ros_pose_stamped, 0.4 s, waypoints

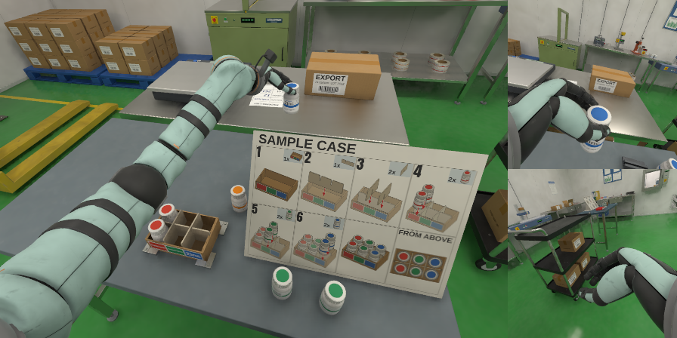R 464 -458 171, 81 13 -57, 15 -99 0, 14, tips 12 26 104, 18 53 106, 4 52 105. L 768 164 262, 39 -74 -54, -88 -47 0, 33, tips 13 -15 104, 17 -60 105, 3 -61 105. Base. Head 20 36. Camera 155 27 570, 66 28 -69, 34 -94 -5
right_pose: {position: {x: 0.4639, y: -0.4585, z: 0.1705}, orientation: {x: -0.884, y: -0.067, z: -0.460, w: 0.036}}
right_gripper: {position: 0.0139}
right_thumb: {thumb_x: 0.0124, thumb_y: 0.0262, thumb_z: 0.1042}
right_index: {index_x: 0.0176, index_y: 0.0529, index_z: 0.1057}
right_middle: {middle_x: 0.0036, middle_y: 0.0524, middle_z: 0.1052}
left_pose: {position: {x: 0.7682, y: 0.1645, z: 0.2619}, orientation: {x: 0.752, y: -0.454, z: 0.409, w: 0.246}}
left_gripper: {position: 0.0330}
left_thumb: {thumb_x: 0.0126, thumb_y: -0.0150, thumb_z: 0.1043}
left_index: {index_x: 0.0170, index_y: -0.0601, index_z: 0.1051}
left_middle: {middle_x: 0.0030, middle_y: -0.0610, middle_z: 0.1052}
base: {forward: 0.0000, left: 0.0000, turn_left: 0.000}
head: {pan: 0.350, tilt: 0.627}

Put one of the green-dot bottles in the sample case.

right_pose: {position: {x: 0.4629, y: -0.4575, z: 0.1714}, orientation: {x: -0.884, y: -0.068, z: -0.460, w: 0.035}}
right_gripper: {position: 0.0143}
right_thumb: {thumb_x: 0.0123, thumb_y: 0.0263, thumb_z: 0.1042}
right_middle: {middle_x: 0.0037, middle_y: 0.0523, middle_z: 0.1052}
left_pose: {position: {x: 0.7678, y: 0.1653, z: 0.2621}, orientation: {x: 0.754, y: -0.454, z: 0.406, w: 0.246}}
left_gripper: {position: 0.0185}
left_thumb: {thumb_x: 0.0126, thumb_y: -0.0370, thumb_z: 0.0993}
left_index: {index_x: 0.0180, index_y: -0.0461, index_z: 0.1021}
left_middle: {middle_x: 0.0035, middle_y: -0.0514, middle_z: 0.1023}
base: {forward: -0.0293, left: 0.0440, turn_left: 0.054}
